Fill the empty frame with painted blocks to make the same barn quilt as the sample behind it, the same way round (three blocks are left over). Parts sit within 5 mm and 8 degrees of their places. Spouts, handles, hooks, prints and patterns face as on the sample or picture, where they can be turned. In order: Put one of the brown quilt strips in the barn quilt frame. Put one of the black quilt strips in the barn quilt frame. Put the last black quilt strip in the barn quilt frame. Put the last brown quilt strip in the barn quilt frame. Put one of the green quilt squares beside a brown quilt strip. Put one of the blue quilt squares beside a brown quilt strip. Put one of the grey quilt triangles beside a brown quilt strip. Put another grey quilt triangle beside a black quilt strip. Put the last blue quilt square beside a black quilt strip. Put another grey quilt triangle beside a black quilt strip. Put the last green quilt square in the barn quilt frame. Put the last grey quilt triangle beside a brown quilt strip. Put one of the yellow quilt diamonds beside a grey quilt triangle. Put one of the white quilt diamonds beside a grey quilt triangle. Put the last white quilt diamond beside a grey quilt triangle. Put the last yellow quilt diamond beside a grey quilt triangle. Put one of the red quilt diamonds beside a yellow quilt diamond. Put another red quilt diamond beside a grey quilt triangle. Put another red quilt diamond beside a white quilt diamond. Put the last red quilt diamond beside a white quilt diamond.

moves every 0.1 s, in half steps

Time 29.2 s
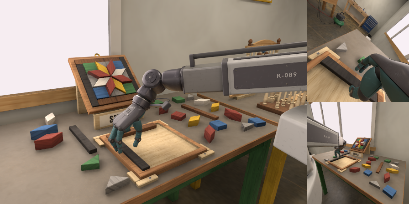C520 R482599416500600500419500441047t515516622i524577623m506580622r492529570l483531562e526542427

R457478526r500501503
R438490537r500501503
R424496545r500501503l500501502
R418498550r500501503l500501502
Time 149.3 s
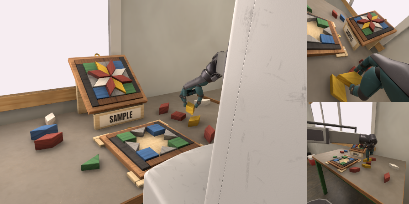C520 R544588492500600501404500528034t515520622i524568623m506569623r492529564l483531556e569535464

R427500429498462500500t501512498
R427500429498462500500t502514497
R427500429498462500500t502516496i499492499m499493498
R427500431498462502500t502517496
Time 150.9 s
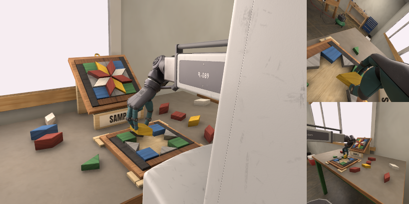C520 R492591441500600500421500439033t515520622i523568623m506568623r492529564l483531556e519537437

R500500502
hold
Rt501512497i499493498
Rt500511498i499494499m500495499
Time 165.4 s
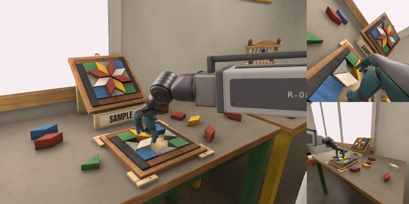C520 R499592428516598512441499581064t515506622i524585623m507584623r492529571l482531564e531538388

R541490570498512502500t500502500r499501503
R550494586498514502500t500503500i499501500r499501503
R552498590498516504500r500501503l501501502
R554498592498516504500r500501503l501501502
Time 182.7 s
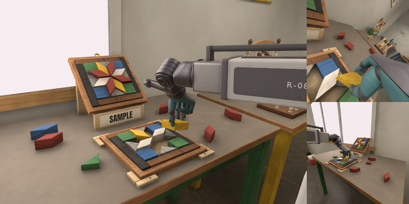C520 R525586443500600503558497582034t515519622i524567623m506568623r492529564l483531557e530534400

R470506447498538500500
R470506449498536500500t501516497m500493498
R472508453498532502500i499492499
R478510463496526502500
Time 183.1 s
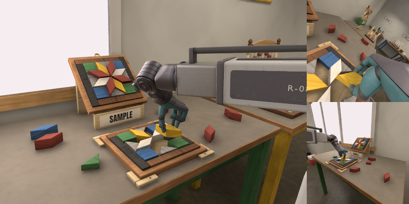C520 R518587431500600504577497563033t515520622i524568623m507568623r492529564l483531557e519535395

R483510475496518500500
R491506488498510500500t501513497
Rt501512498i499493499m499494498
R500500502498500500500t501510498i499494499
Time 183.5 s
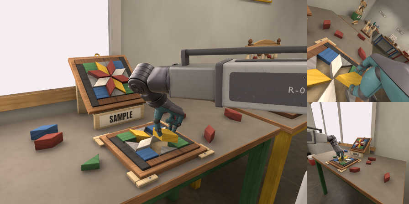C520 R515589427501600503583498556034t515519622i524568623m507568623r492529564l483531557e515536394

Rm499495498
Rt501508499i499495499
R502506502
R504514504t501512498i500494499
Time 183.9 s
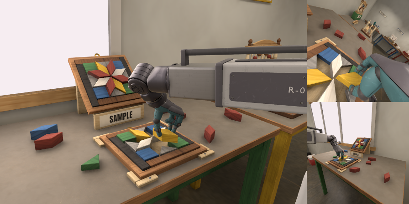C520 R515589427501600502583498556034t515518622i523567623m506567622r492529564l483531557e515536394

R504520504t501516497i500493499m500495499
R502522502t501517496m500494498
R500524502t501516496
R500524502t501512497
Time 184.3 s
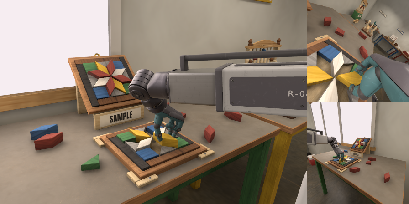C520 R516594428501600502583498556033t515520622i524568624m506568623r492529564l483531557e515540394

R500520502t500509498i499493498m500494498
R502516502t500508499i499494499m500495499
hold
Rt501515497i499493499m500494498
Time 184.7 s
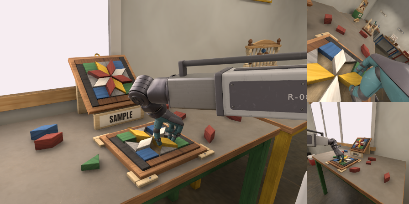C520 R516598428501600502583498556034t515518622i524567623m506568623r492529564l483531557e515543394

R500500502
Rt501512497i499494499
Rt501509498i499496499m500496499
R502500502t500503500i500498500m500499500
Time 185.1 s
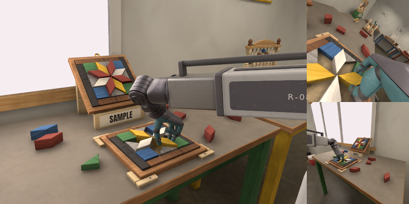C520 R516598428501600502583498556034t515519622i524567623m507568623r492529564l483531557e515543394

R502502504t500500501i501500500m500501500r500500501
R502502504t500499500i500501500r500500501
Rm500502500r500500499
R502500502t500500499i500501499r500500499
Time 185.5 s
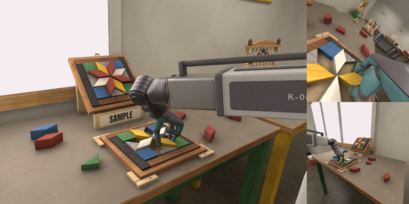C520 R516598428501600502583498556037t515516623i524568624m507568622r492529565l483531557e515543394

Rt500498500i500503500m500504501
R502498502t500494500i500510500m500510501r500500503l500499504
R502494504t500493500i500513499m500516500r499501505l499500504
R506480506t500492499i500513499m500515499r499501505l499500509
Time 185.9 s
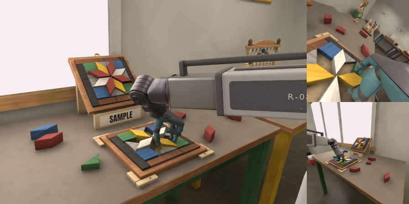C520 R516597428501600502583498556051t515512622i524577624m507578623r492529568l483531560e516543394

R510468508500502500500i500509499m500508499l500500505
R525470517500506500500t500497500r500501503l501500506
R543480530500510500500t500500501r500501503l501500505
R562490543500514500500t500502500r500501503
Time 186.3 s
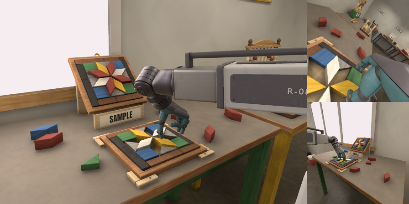C520 R521591431501600502585498553065t515507622i524586623m507586622r492530574l482531566e520538398

R574498553500518500500m500500501r499501503
R581502557498520500500r499501503l500501502
R583502556498520500500
R583504556500520500500r500500501
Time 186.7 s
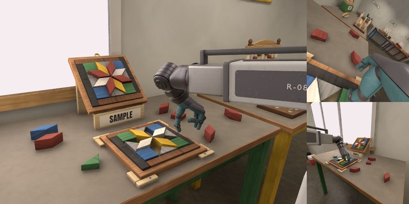C520 R538591443500600501592500540063t515509622i524586623m507587623r491532578l482531569e532537410

R583506556500518500500l500501501
R578508555500518498500l500501501
R570508549500518498500l500501501
R556508540500514500500
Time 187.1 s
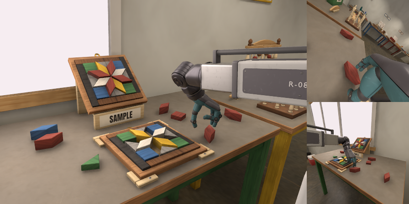C520 R555593454500600500596500527063t515509622i524586623m507586623r491532579l482532570e544539423

R541506528500508500500
R523504515500504498500
hold
R502500502
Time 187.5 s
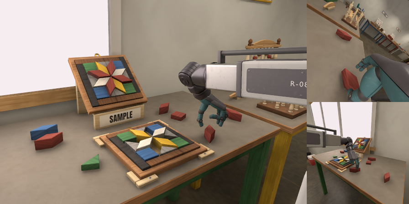C520 R561594457501600500597499523063t515509622i524586623m507586623r491532579l482532570e548539427

hold
R500500502
hold
R500508502t500502500i500493500m500496499
R500522502t500506500i500490500m500493499
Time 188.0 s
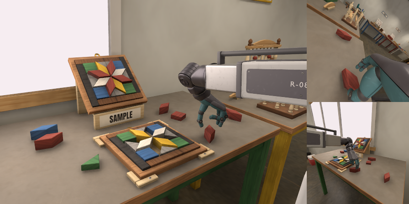C520 R561595458501600500597499523059t515510622i524582623m507584623r491532579l482532570e548540427

R500528502t500509500i500488500m500490500
R502526502t500510500i500492500m500490500
R502516502m500490500
R500506502t500506500i500496500m500495500
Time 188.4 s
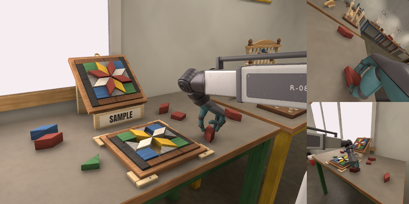C520 R561599458501600500597499523037t515520622i524572623m507572623r491532579l482532570e548544427

R500502502500502500500t500505500m500496500
Rt500495500i500501500m500499500
Rt500501499i499499500m500497499r500499498l501500499
Rt501508497i499496499m499494498r500499496l501499496
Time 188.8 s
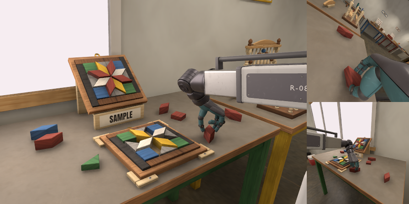C520 R561600458501600500597499522036t515520622i524571623m507570623r491531578l482532569e548544427

Rt501515497i499491499m499490498l502499496
Rr500499496l502499496
Rm500491498r500499496l502500496
Rt500514497r500499496l501499496
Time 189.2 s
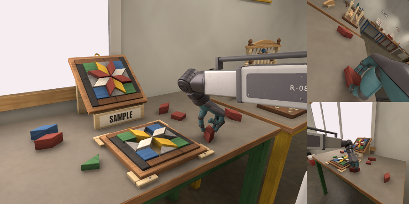C520 R561599458501600500597499522034t515520622i524569623m506568623r491530573l484531563e548544427

Rr500499496l501499496
R500490500r500499496l500499496
R496470498500498502500r500499496
R486460493500496502500r500499496l500501498
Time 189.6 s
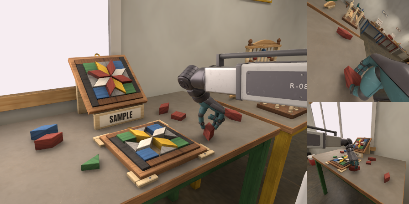C520 R560595457500600501597500523033t515520622i524569623m506568623r492529569l483530559e548542427

R469462481500492500500t501514497r500500496
R449468470500488498500
R432474459500486500500r500500496l500500499
R424476453500482500500
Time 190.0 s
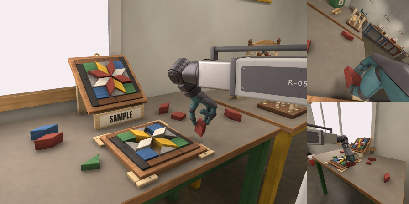C520 R548589449501600501595499532033t515520622i524569623m506568623r492529566l483531557e540536419

R420478449498482500500
R418482450498482500500
R418486450498480500500
R418492450498480500500
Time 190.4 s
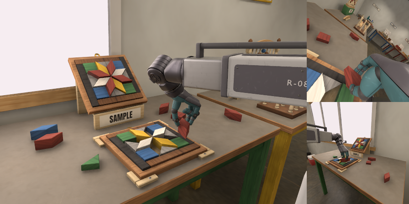C520 R529585438502600501589498546033t515520622i524569623m506568623r492528565l483531556e526533407

R418498450500482502500
R420502451500482502500
R426504455498482500500
R438508463498486500500
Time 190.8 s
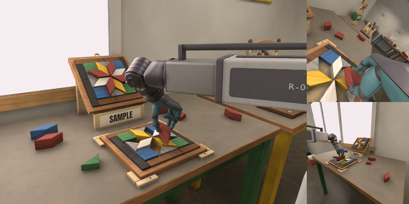C520 R512585427502600501582498557033t515520622i524569623m506568623r492528565l483531556e513533395

R453510472498490502500
R469508483498492502500
R488502493
R500500500
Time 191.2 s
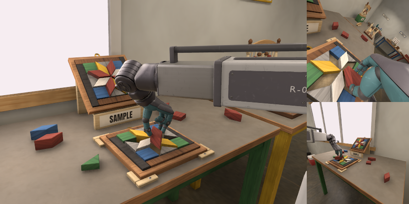C520 R506587423501600500579499561033t515520622i524569623m506568623r492528565l483531556e508534391

hold
hold
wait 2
R502498504
hold
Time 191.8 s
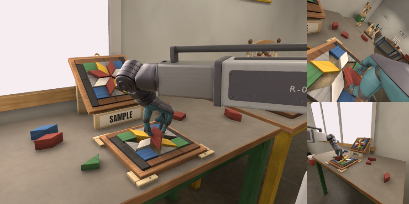C520 R507587424501600500579499561033t515520622i524569623m506568623r492528565l483531556e508534391

hold
hold
R502506502500502500500
R502514504500502498500
R502520504
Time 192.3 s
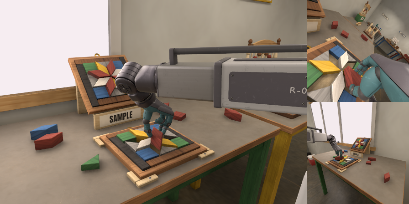C520 R507589424502600500580498560033t515520622i524569623m506568623r492528565l483531556e507535391

R502524502
R502524502
R500522502
R500522502
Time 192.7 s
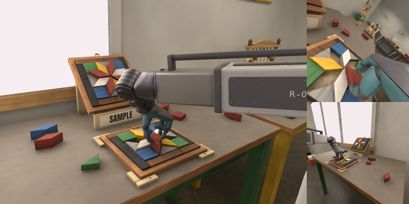C520 R506593424502600500580498560033t516520622i524568623m506568623r492528565l483531556e507539391

R502520502
R504512502
R504506502
hold
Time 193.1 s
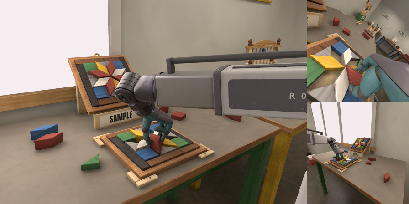C520 R506595424502600500580498560034t517519622i524568623m506568623r492528565l483531556e507541392

hold
R504494502t498515496i499496499r500501498
R504482502
R502470502
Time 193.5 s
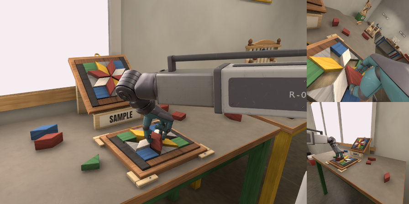C520 R507593424502600500580498560034t515520621i523569623m506568623r492529564l483531556e507540392

R500462502
R500466502
R500476502
R502488502
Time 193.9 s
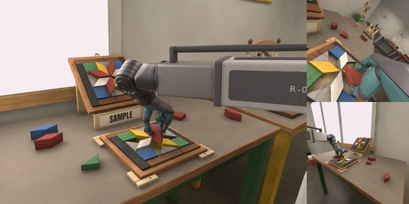C520 R507586424502600500580498560034t515520621i523569623m506569623r492529564l483531556e507534391

hold
hold
hold
R502506500506502510500
R504512498513504519500
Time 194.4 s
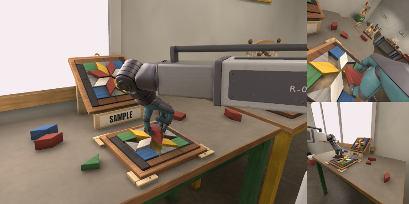C520 R507587424499600502580499560034t515520621i523569623m506569623r492529564l483531556e509534391

R506514496517504521500
R506516498515504519500
R504524500509502512500
R502532502t501514497m500491496
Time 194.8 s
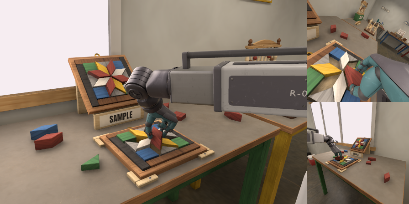C520 R507591423486598512582504558034t515520621i523569623m506569623r492529564l483531556e515537386

R502528502500500502500
R500514502
hold
hold
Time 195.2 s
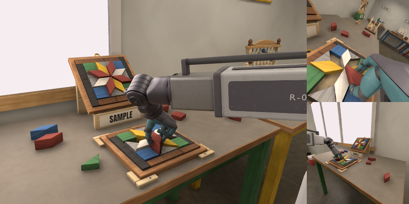C520 R507595423486598513581505558034t515520621i523569623m507569622r492529564l483531556e515540386

R502500502
hold
Rt500511498i500496499m499493498r500500499
R502502502t500504500i500499500m500498500
Rt500499500i500501500m500501500r499500500
Rr499500500
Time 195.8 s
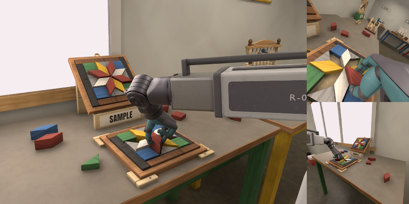C520 R507595423486598513581504558036t515519622i523569623m507569623r492529564l483531556e515541386

Ri500501500m500501500r500500499
Rt500499500i500501500m500501500r500500499
Rt500497500i500503500m500504500
R500498502t500494500i500508500m500511500r500500503l500500503
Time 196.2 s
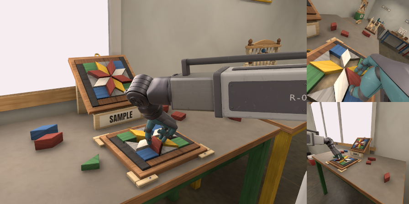C520 R507595423486598513581504558039t515517622i523571623m507571622r492529565l483531556e515541386

R500494502t500492500i500512500m500517500r500501506l500500508
R504480506t500492500i500512500l500500506
R511466512t500496500m500506500l500501509
R527468525500504498500r499501503
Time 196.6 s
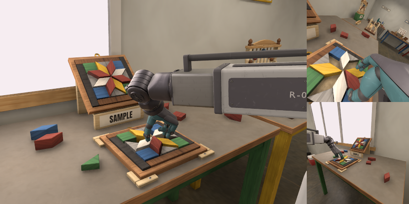C520 R508591424486598513581505558062t515509622i523585623m507587623r492530571l482530564e516537386

R544482540498506498500r499501503
R558492555498508498500r500501503l500502504
R571496567498508496500r500501503l501501502
R577498571498510496500l501501502
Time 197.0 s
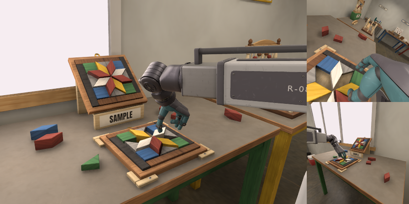C520 R520588435488599512585504553062t515509622i523586623m507587623r492531576l482532569e525535396

R577498573498510496500r500500502l500501502
R577500573498510496500
R577500573498510496500
R579502573498510496500
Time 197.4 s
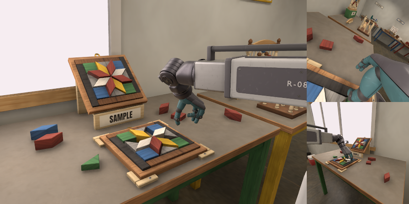C520 R537588450491599510588503547062t515509622i523586623m507587623r492532578l481533570e536534411

R579502573498510496500l501500500
R579502573498510496500
R577504573498510496500
R577506573496510496500
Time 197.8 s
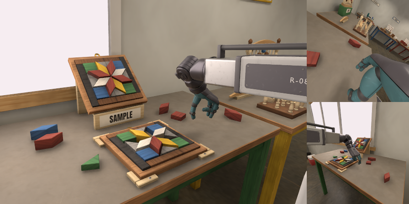C520 R555588466494600508592502540062t515509622i523586623m507587623r492532578l482532570e548535427

R577506573496510496500
R577506573498510496500
R577506573498510496500
R577508571498510496500
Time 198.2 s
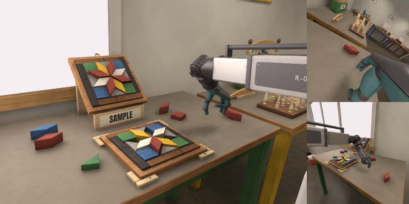C520 R572590481497600505595501533062t515509622i523586623m507587623r492532578l482532570e559536444

R577508573498510498500
R577510573498510498500
R575510571498508496500
R573510567496508496500
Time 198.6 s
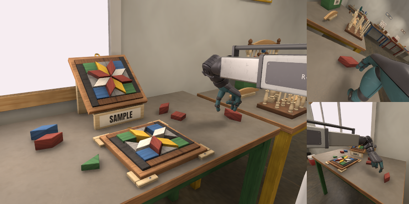C520 R589592496499600502597501526062t515509622i523586623m507587623r492532578l482532570e571538461

R567508563498508496500
R554508552498508498500
R538506536
R521502519500502498500
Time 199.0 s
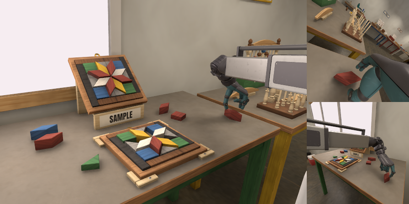C520 R601593507500600500598500521062t515509622i523586623m507587623r492532578l482532570e580540474

hold
R500500500
hold
hold
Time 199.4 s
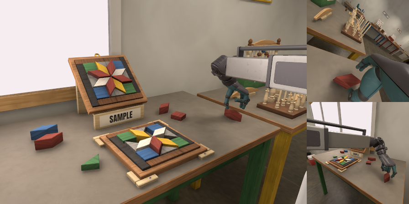C520 R602593508501600500598499520062t515509622i523586623m507587623r492532578l482532570e581540474

hold
hold
R498500500
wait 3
R500516500t500502500i500494500m500497500
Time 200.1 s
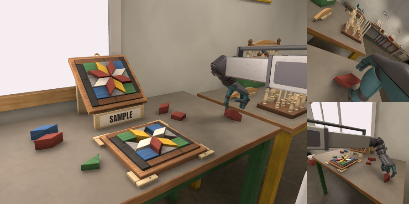C520 R602593508501600500598499520062t515509622i523586623m507587623r492532578l482532570e580540474

R500530500t500506500i500490500m500493500
R500528502t500509500i500488500m500490500
R500522502t500510500i500489500m500489500
R500512500i500496500m500489500
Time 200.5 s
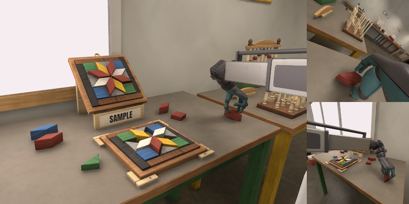C520 R602599508501600500598499520042t515517622i523573623m507576623r492532578l482532570e580545474

Rt500505500i500496500m500495500
Rt500505500m500496500
Rt500498500i500499500m500499500
Rt501503499i500497500m499496499r500499496l501499498
Rt501510497i499494499m499493498l501499496
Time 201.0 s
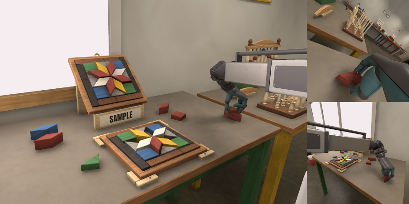C520 R602599508501600500598499520036t515519622i524570623m506571623r492531577l482532570e580545474

Rt501511497r500499496l502499496
Rt501515497i499490499m500490498r500499496l502500496
Rr500499496l502500496
Rr500499496l501499496
